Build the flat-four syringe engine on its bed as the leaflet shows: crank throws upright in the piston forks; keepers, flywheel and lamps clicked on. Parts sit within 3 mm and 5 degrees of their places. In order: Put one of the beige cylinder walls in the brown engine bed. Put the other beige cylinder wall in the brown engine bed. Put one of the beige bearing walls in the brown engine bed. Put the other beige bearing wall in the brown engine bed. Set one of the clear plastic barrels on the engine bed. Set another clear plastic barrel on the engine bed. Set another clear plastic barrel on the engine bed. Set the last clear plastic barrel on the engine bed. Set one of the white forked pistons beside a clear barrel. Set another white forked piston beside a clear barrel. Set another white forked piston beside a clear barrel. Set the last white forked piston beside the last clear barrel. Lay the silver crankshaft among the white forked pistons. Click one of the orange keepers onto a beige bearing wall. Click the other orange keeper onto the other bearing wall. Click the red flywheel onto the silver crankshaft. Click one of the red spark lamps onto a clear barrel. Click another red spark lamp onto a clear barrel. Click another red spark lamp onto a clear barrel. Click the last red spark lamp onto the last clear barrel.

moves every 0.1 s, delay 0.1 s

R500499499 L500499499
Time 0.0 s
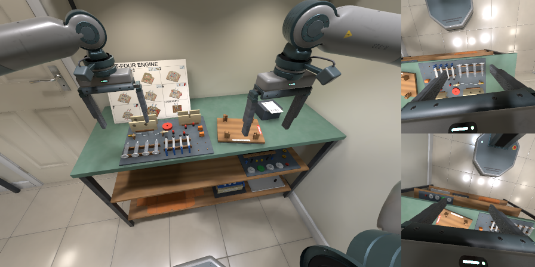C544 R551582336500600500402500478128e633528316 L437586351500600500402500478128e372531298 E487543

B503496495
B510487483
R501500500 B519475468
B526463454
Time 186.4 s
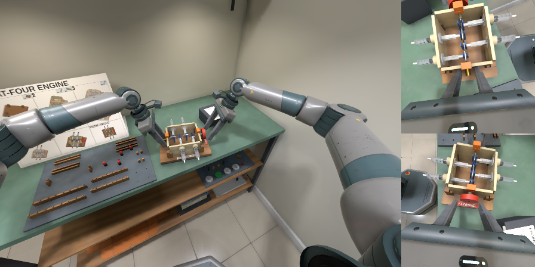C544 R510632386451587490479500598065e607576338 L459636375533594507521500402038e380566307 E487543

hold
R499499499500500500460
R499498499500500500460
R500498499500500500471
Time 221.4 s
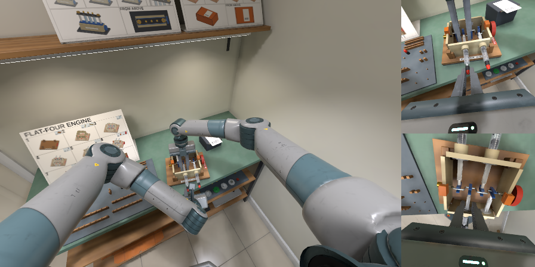C544 R480684366505597475598500521021e549594345 L485686340485569571598500521011e427597317 E487543

L499499502
R501499496 L498498505
R501499494 L498498507
R502499493 L498498507
R502500491 L498498508
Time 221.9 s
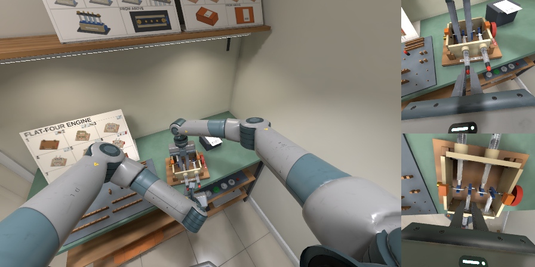C544 R480684366505597475598500521021e549594345 L485686341485569571598500521011e427596317 E487543

R502500489 L497498510
hold
hold
R501502492 L499498504
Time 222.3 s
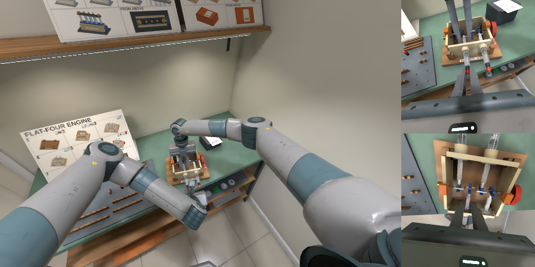C544 R481683366505597477598500520021e551593345 L485686342485570570598500521011e426596318 E487543

R500502496 L500498499
R500502498 L500498497e504500501
R499500500 L500499495
R500499501
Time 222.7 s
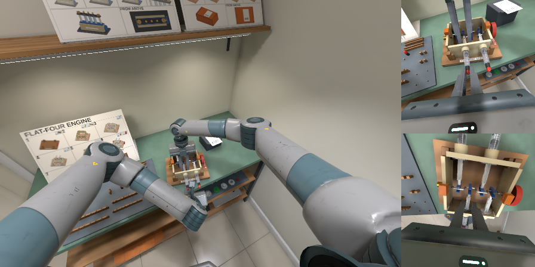C544 R480684366505597476598500521021e549594345 L485686341485569571598500521011e427596317 E487543

hold
hold
hold
hold
hold
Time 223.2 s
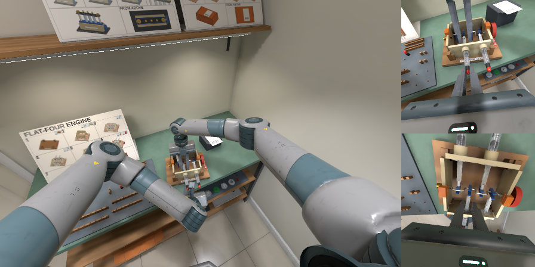C544 R480684367505596474598500521021e548594345 L485685341485569571598500521011e427595317 E487543

R499498498 L501499495
R498498498
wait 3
L501499497
L500499499500500500510
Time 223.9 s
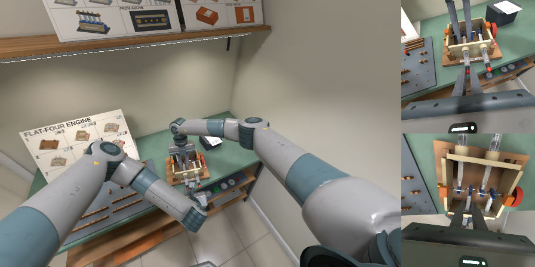C544 R480683367505596474598500521021e548594345 L485685341485569571598500521011e427595317 E487543

L500498500
hold
hold
L500499499
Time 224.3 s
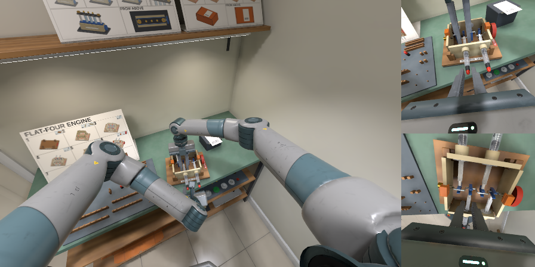C544 R480683367505597474598500521021e548594345 L485685342485569571598500521021e427595318 E487543

R499499501 L501494494
R499498503 L502489489
R499490503 L503487487
R499482502 L502488488
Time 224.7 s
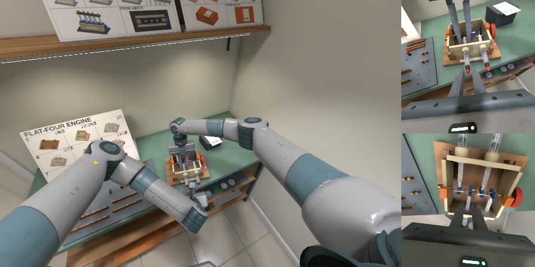C544 R480683368505596474598500521021e547594345 L485683340485569571598500521021e427595318 E487543

R499478501 L497488495496498498500
R500480500 L491486502492497496500
R500487500 L480485511485494492500
L472486514479492489500
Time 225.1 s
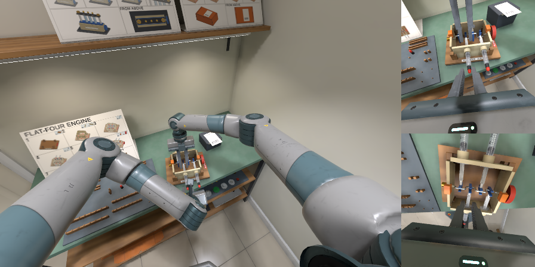C544 R479677369505597475598500521021e548590346 L483679339485573566597499524021e424592319 E487543

L465487516474489486500
L464489514473487486500
L464489511474485486500
L465491506475484488500
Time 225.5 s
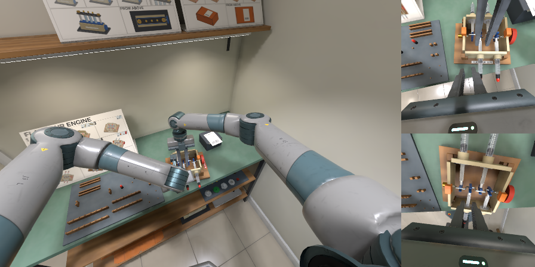C544 R480676369505597474598500521021e549589346 L472675344490591539592494538021e404580317 E487543

L465492501477484489500
L466493497478484491500
L466494491481484493500
L468494487483484495500
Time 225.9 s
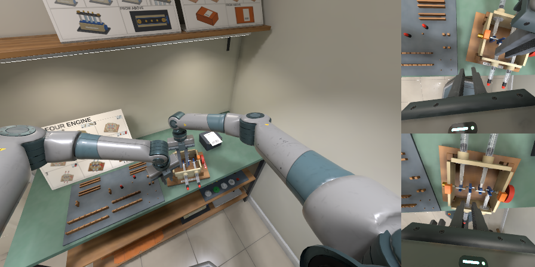C544 R480676369505597474598500521021e549589346 L460672345497599511582496557021e389573311 E487543

L468495481486483496500e476496485
R500498498 L469495475488483498500
R497492496500499500500 L468495468490482499500
R492485492501498501500 L469496460492482500500
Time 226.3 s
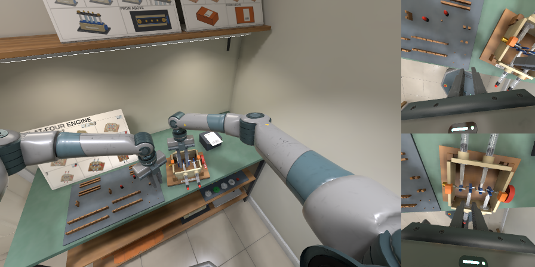C544 R480676368505597474598500521021e549589346 L450671340501600495571503571021e380571305 E487543

R484482486501496501500 L470496453495481501500
R476483480501495502500 L471497447498481502500
R465485472501493502500 L473497442502482503500
R456486465502492503500 L475497439504483503500
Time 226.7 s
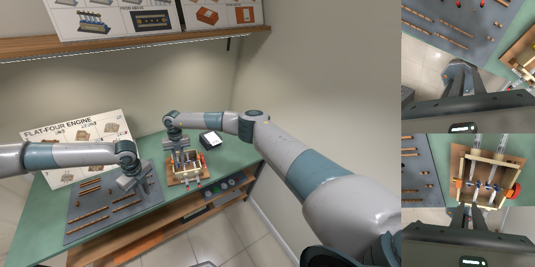C544 R473671364505597476597501525021e547587347 L437670322502599489550508586021e367571295 E487543

R447489458502490503500 L480497442506485503500
R444492455502489503500 L484498448506487502500
R447495457502489503500 L490499459505490502500e482504474
R455497463502491503500 L493499470504493501500
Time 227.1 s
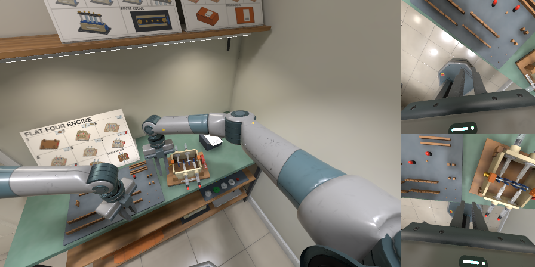C544 R455667350505598479593503537021e535587346 L430669303501600497533502594021e355573281 E487543

R466498472501493502500 L497499483502496501500
R476499480501495502500 L500499492
R486499488
hold
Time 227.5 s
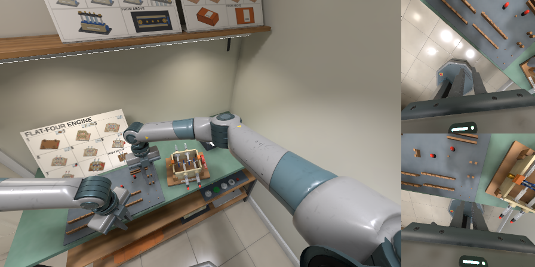C544 R443667341505598481589505545021e523587342 L429669298500600500529500596021e352574276 E487543

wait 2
R501498499
hold
R502498500
L502500499
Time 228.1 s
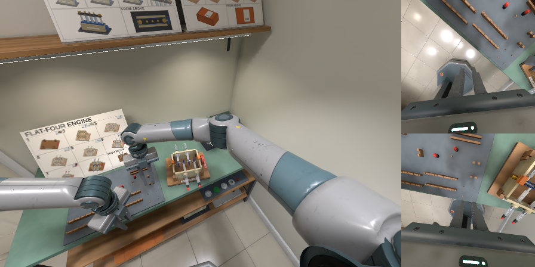C544 R441667340504598481589505545021e522587341 L429669298500600500529500596021e352574276 E487543

hold
hold
hold
B501500499
B506500492
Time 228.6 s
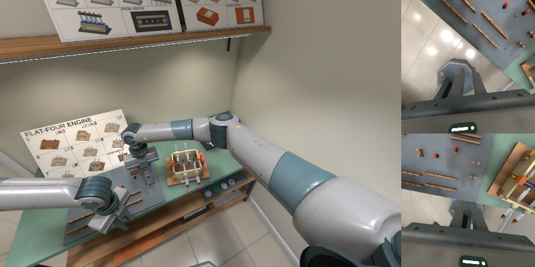C544 R442667340504598481589505545021e522587341 L429670298500600500529500596021e352574276 E487543

B515500478
B526499462
R502501503499500500500 B536498449
R502501503 B544497439
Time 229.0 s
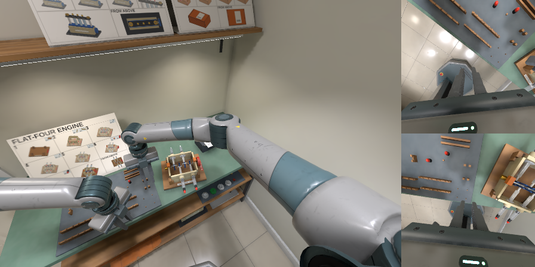C543 R442667342504598482589505545021e522587344 L429669299500600500529500596021e353574279 E487543

B548497432
B548497430
B546497433
R502497496 B541498440
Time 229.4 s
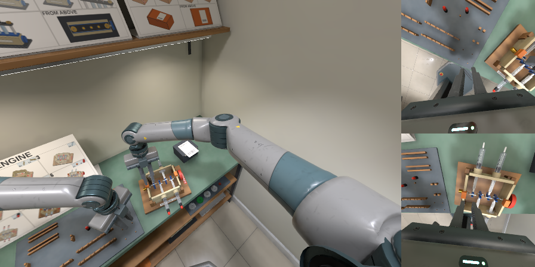C544 R442667340504598480589505545021e523587341 L429670298500600499529500596021e353574276 E487543

B534498450
B525499464
B514499480
hold
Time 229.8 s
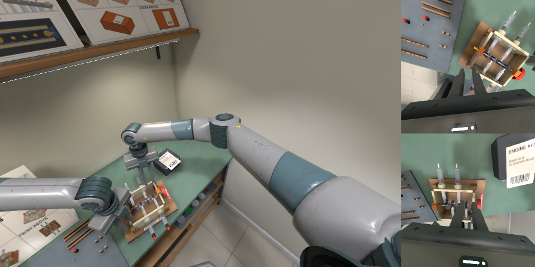C544 R442667339504598480589505545021e522587340 L429670297500600499529501596021e352574275 E487543

hold
hold
L501499501
hold
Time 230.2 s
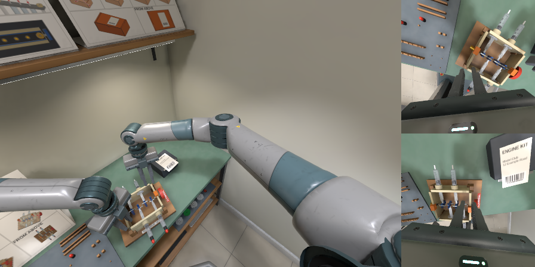C544 R442666340504598481589505545021e522587342 L429669297500600500529500596021e352574277 E487543

hold
hold
hold
hold
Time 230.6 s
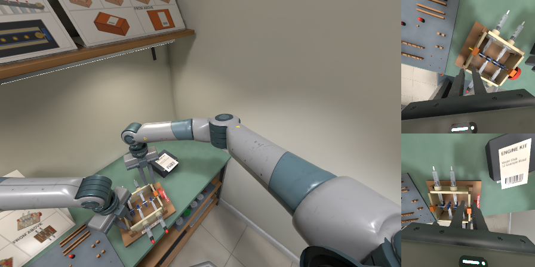C544 R442667340504598480589505545021e522587341 L429669298500600500529500596021e352574276 E487543

hold
hold
hold
E508503
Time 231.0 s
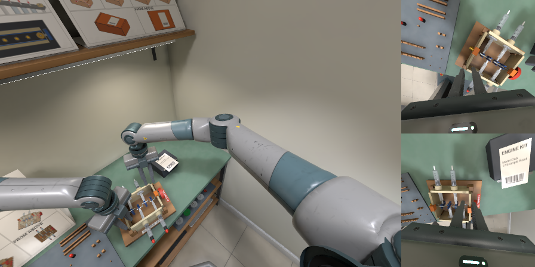C544 R442667341504598481589505545021e522587342 L429669298500600500529500596021e352574277 E487543

E529511
E562522
E596534
E623544
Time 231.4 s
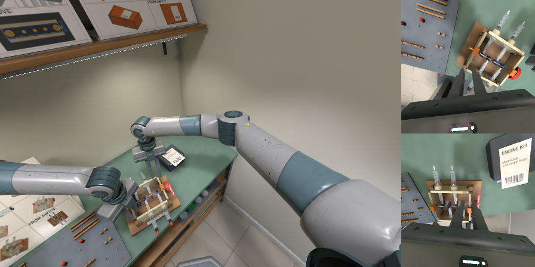C546 R453666346502598480593505536021e533586339 L436669305500600500538500592021e358573291 E492545

E636549
E635549
E620543
E591533
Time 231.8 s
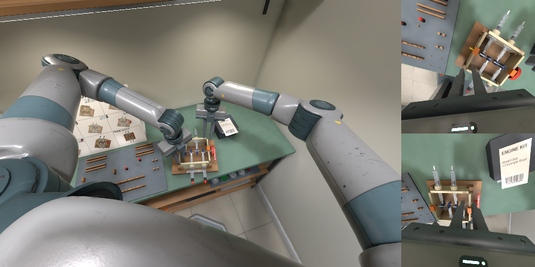C557 R519662356492598482599505484021e585582309 L484665329500600500580500560021e409569357 E523556

E555520
hold
hold
hold
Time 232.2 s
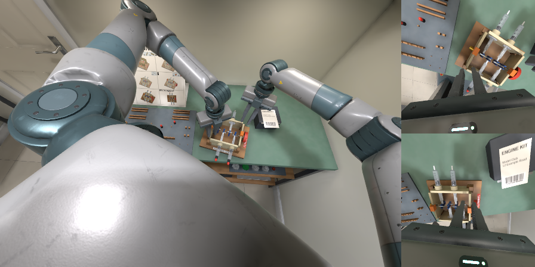C563 R556660345487598485589505455021e604580281 L514663331500600500594500533021e451567380 E541562

hold
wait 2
L502499505501492499500
L505499512502483499500
L508499522504472497500
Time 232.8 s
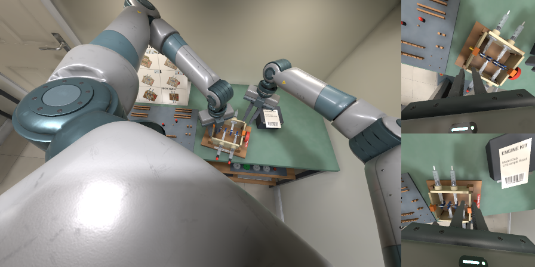C563 R558660345487598485588505453021e605580279 L516663331500600500594500533021e454567381 E542563

L510499528505464496500
L511499533505458495500
L511499535505456494500
L510499535505455492500e486504498
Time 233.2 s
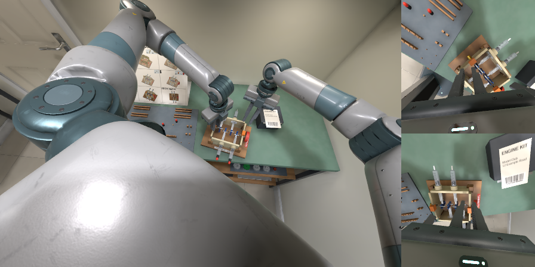C563 R558660345487598485588505453021e605580279 L519663340503600505574494567021e450569380 E542563

L510499535505455491500
L508499534504455490500
L506499534504455489500
L504499533504455487500
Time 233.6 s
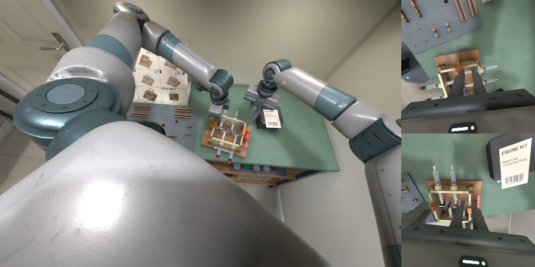C563 R558660344487598485588505453021e605580279 L523663353508599513526485595021e445571379 E542563

L502500533504456486500
L500500531504457485500
L498500529504459484500e480509494
L494500527503462483500e478508492
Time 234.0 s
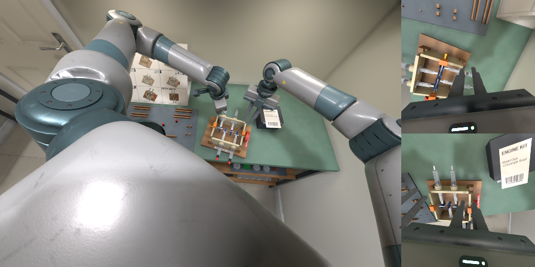C563 R558660344487598485588505453021e605580279 L524663364513597522477481596021e438575377 E542563

L491501524503465482500e476508491
L488501521503468483500
R498500499501500499500 L485502517504471483500
R491505501508497496500 L483501514504475484500
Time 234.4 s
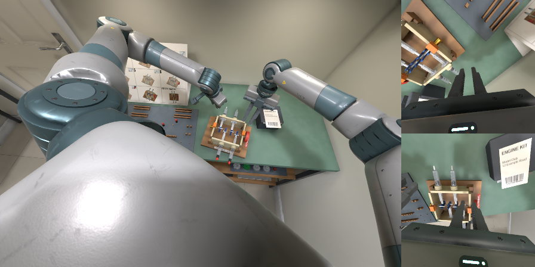C563 R558660344487598485588505453021e605580279 L521664374520592534430489571021e430577375 E542563

R482512504516494492500 L479502510504478484500
R473517505523492488500 L475502507505482485500
R469519506526491486500 L469503504506484485500
R471516506523492487500 L461504499508487485500
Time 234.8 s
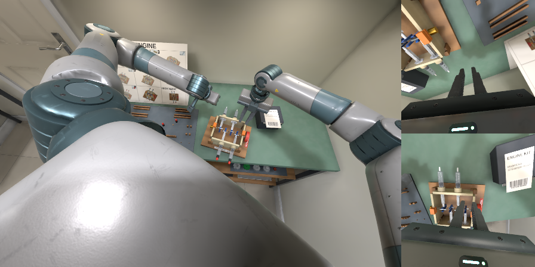C563 R553664346496600500591504459021e606581278 L514665379526586544412502548021e419580370 E542563

R477512505518494490500 L451506494510490486500
R486506503511496494500 L442509485513496489500
L436511479515501492500e455489473
L435512474516505496500e463489476
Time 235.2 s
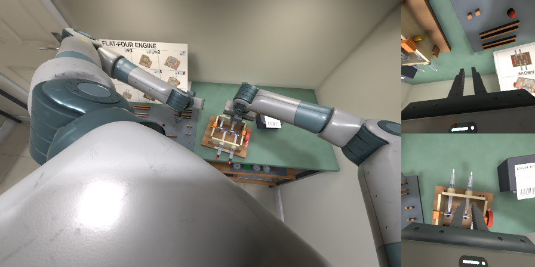C563 R545669349508597523594500467021e603583280 L499667378533575557408513536021e403579362 E542563

L439513472516508500500
L448515474515509503500
L457516478513508504500
L470517484510506503500
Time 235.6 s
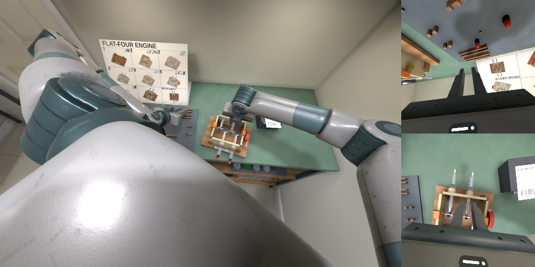C563 R545669349509597525595500468021e603584280 L477672370540563567411507546021e392576355 E542563

L481516489506503502500
L492511494
L497505496501500501500
hold
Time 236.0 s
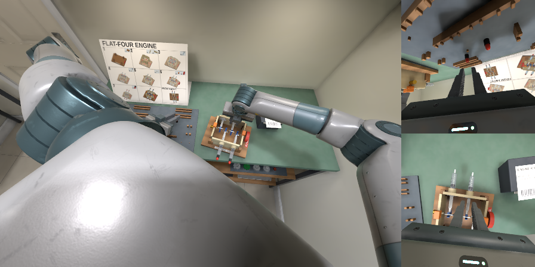C563 R545669349509597524595500468021e603584280 L468678366542557570414501551021e391580352 E542563

R500499498
hold
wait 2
L500498500
L501498500
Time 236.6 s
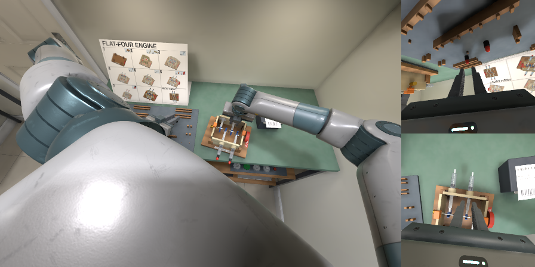C563 R545669349509597524595500468021e603584280 L468679366542558570414500551021e391580352 E542563

R500500498
hold
hold
hold
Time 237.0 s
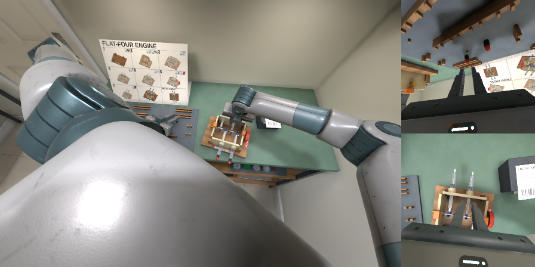C563 R545669348509597524595500468021e603584280 L468678366542558570414500551021e391580352 E542563

L499507498
L498516498
L498520498
L499518498
L499512499
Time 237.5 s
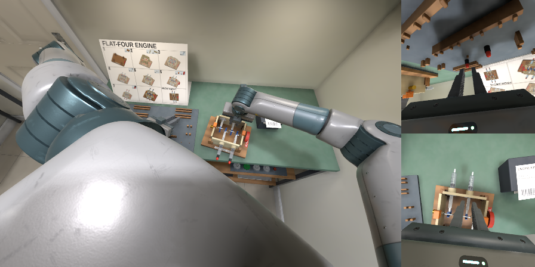C563 R545669348509597524595500468021e603584280 L468683366542557570414500551021e392583352 E542563

L500507499
hold
hold
hold
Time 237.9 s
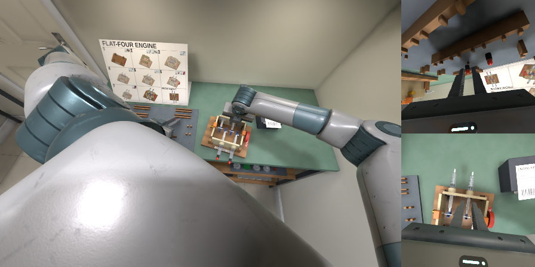C563 R545669348509597524595500468021e603584280 L468686366542557571414500551021e393586352 E542563

L500499499500500500479
hold
hold
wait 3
L501490499
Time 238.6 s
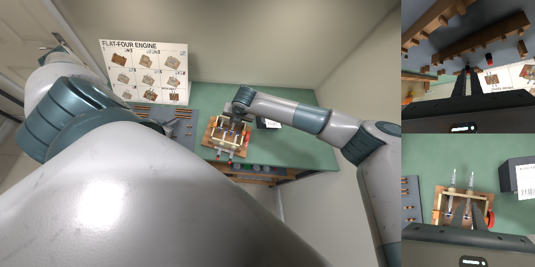C563 R545669348509597524595500468021e603584280 L468687366542558570414500551011e393586352 E542563

L503481500
L510476503498501501500
L518478508496501501500
L527481514493501501500
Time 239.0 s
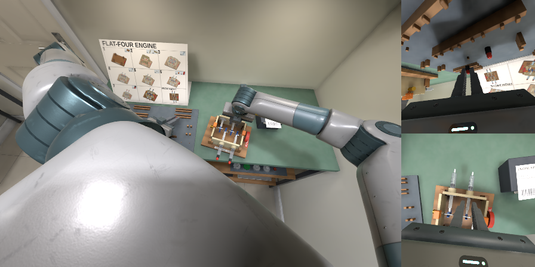C563 R545669348509597524595500468021e603584280 L469682366541558570414500551011e392583352 E542563

R501499499 L536484518491500501500e508487512
L547485522488501501500e514488516
L556486525485501502500
L564488527481501503500
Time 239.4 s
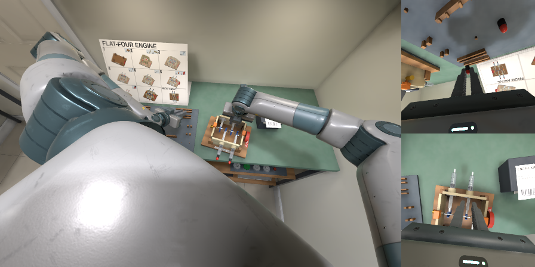C563 R545669349509597524595500468021e603584280 L480676372541566564414504551011e394578356 E542563

R500500499 L570490528479501503500
R500506499 L572493526477501503500
R501512499500501501500 L571494523476501503500e554497532
R501518499 L568496518475501504500
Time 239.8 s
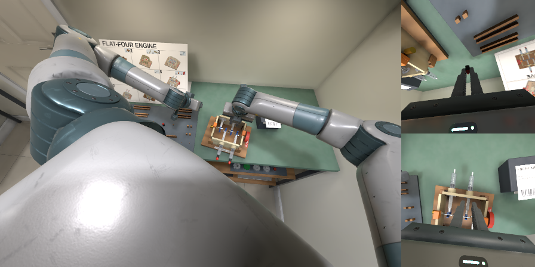C563 R545670349509597524595500468021e603584280 L504674382538580546414513550011e405577364 E542563

R501519500 L566497514475501504500
R502514502 L562499508475501504500
R501507504 L558499504475500504500
R502501506 L553500498474500505500
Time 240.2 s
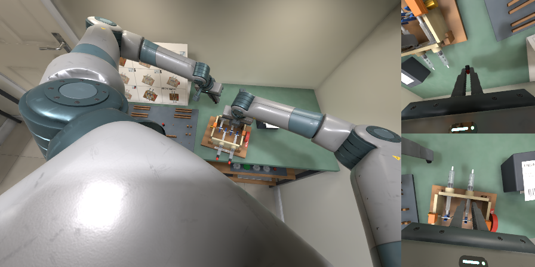C563 R545677349508597524594500467021e601588279 L527673388534592519414523546011e426576374 E542563

R501499505 L549502493474500505500
R502499503 L545503486474501505500
R502498502 L540504481474501505500
L532503479477501504500
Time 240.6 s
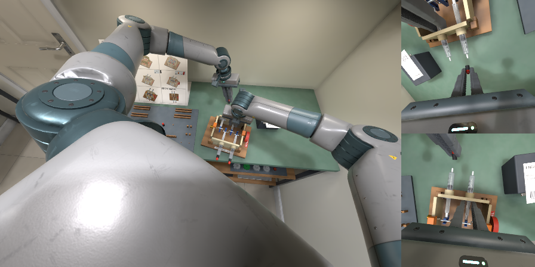C563 R545677351508597524594500467021e600589279 L545674387528595489412530538011e448578378 E542563

L523503481482500503500
L513502486489500502500
hold
hold
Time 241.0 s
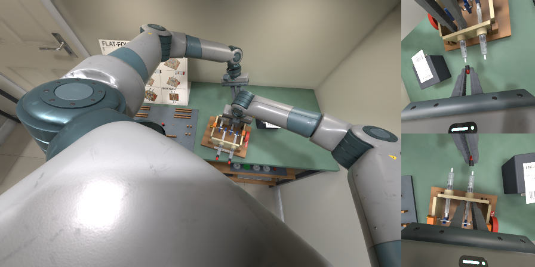C563 R545677351508597523594500467021e600588279 L554676381524591466411534530011e463584377 E542563

hold
L500499497
L499500495499500500500
L499501493
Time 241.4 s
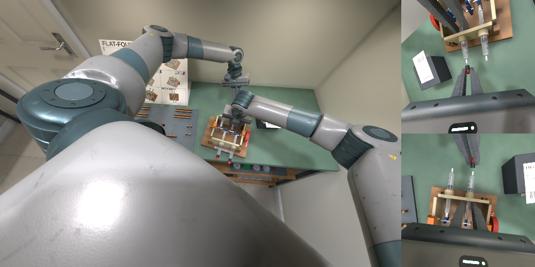C563 R545677351508597523594500467021e600588280 L555676381523591465411534530011e464584377 E542563

L499501492
L500502494
L500502496
L501503497
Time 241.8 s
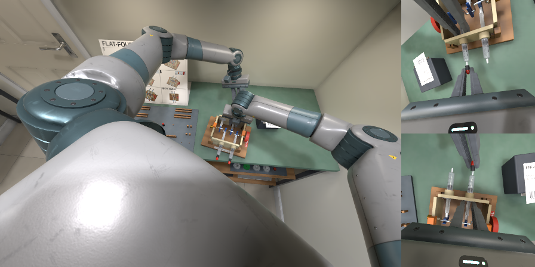C563 R545677351508597523594500467021e600588280 L554676379523591464411535530011e463585377 E542563

L501503498
L501502497498500501500
L501501497496501502500
L501502497492503503500
